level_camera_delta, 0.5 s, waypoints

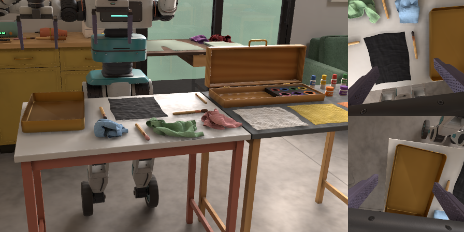R -569 334 1721, 0 100 0, 96 0 27, 128. L -246 292 1674, 0 100 0, -96 0 -27, 128. Base. Camera 618, 1 35 94, 100 -3 0

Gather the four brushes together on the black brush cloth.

R570509462494498499483 L572515525500500500482 B500500500
